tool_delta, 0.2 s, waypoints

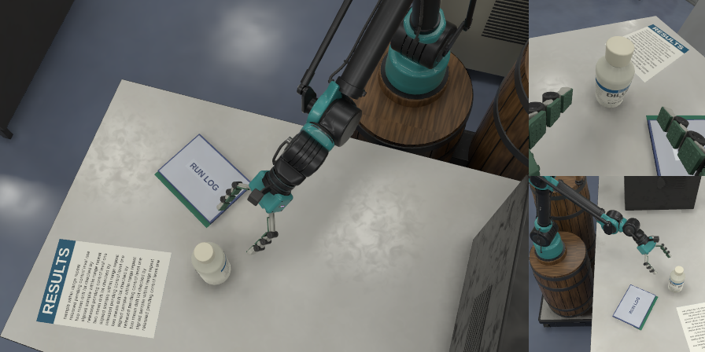R -176 1299 407, -64 63 -44, -55 2 83, 116. Camera 1441, -8 92 38, 100 8 0

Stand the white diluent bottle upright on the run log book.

R502491525501502496500
